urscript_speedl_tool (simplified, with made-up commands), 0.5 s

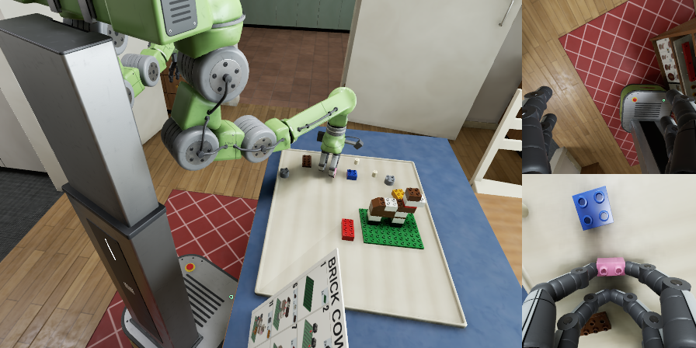R 239 690 843, 0 100 0, -38 0 -92, 24, tips 18 -18 146, 18 23 146, -18 6 145, -18 -3 146. L -310 583 1280, 0 100 0, 81 0 -58, 126, tips 18 74 147, 18 -74 147, -18 -74 147, -18 74 147. Base. Camera 1580, 1 65 76, 100 -1 0

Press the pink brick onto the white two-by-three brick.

right: speedl(in_tool([0.069, 0.018, -0.074, 0.00, 0.00, 0.62]), a=5)
right: rq_move(236)
right: set_thumb([0.000, 0.000, 0.000])
right: set_index([0.000, 0.000, 0.000])
right: set_middle([0.000, 0.000, 0.000])
right: set_ring([0.000, 0.000, 0.000])
left: speedl(in_tool([0.000, 0.000, 0.000, 0.00, 0.00, 0.00]), a=5)
left: rq_move(0)
left: set_thumb([0.000, 0.000, 0.000])
left: set_index([0.000, 0.000, 0.000])
left: set_middle([0.000, 0.000, 0.000])
left: set_ring([0.000, 0.000, 0.000])
set_base([0.000, 0.000, 0.000])
